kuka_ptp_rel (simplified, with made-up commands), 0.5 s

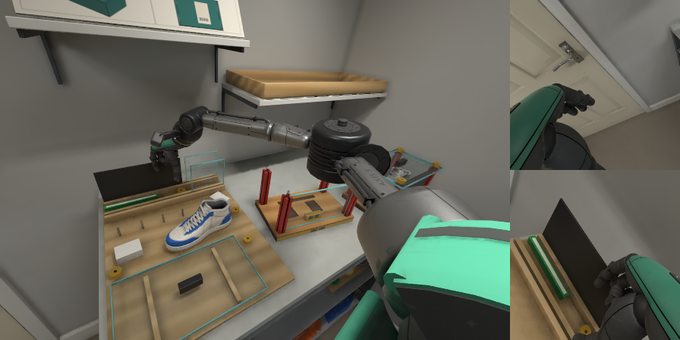R joints 99 44 -96 69 90 -45 6, 692 -242 129, 6 2 -100, 94 34 6, 44, tips 15 6 125, 15 87 126, 6 44 74, -10 40 66, -21 39 59. L joints 90 67 -38 116 79 -106 40, 445 286 370, 0 1 -100, -100 0 0, 96, tips 15 12 123, 21 -106 124, 4 -106 125, -13 -107 122, -28 -104 102. Torso joints 238. Base. Head -42 26. Camera 128 -61 492, 61 -60 -52, -66 -75 9

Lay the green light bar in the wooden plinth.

R: PTP_REL {A1 -3.76, A2 -0.75, A3 -1.89, A4 -1.04, A5 -0.98, A6 5.15, A7 0.29}
R: GRIP(44.5)
L: PTP_REL {A1 -0.01, A2 0.10, A3 0.07, A4 0.06, A5 0.08, A6 0.01, A7 0.00}
